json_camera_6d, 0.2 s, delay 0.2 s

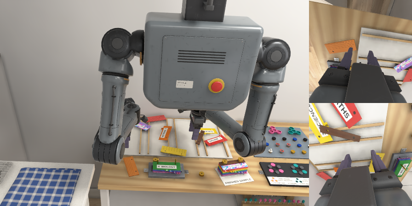R 204 160 1416, -11 86 50, 8 51 -86, 62. L -139 193 1336, -5 86 51, 4 -50 86, 47. Base. Camera 1692, 5 -86 -51
{"right": {"position": [0.204, 0.160, 1.416], "rotation": [0.991, 0.053, 0.126, 0.082, 0.509, -0.857], "gripper": 0.062}, "left": {"position": [-0.139, 0.193, 1.336], "rotation": [-0.998, -0.062, 0.008, 0.038, -0.504, 0.863], "gripper": 0.047}, "base": [0.000, 0.000, 0.000]}

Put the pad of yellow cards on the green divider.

{"right": {"position": [0.278, 0.119, 1.492], "rotation": [0.984, 0.053, 0.172, 0.121, 0.513, -0.850], "gripper": 0.062}, "left": {"position": [-0.061, 0.199, 1.349], "rotation": [-0.994, -0.087, 0.059, 0.095, -0.502, 0.860], "gripper": 0.047}, "base": [0.000, 0.000, 0.000]}
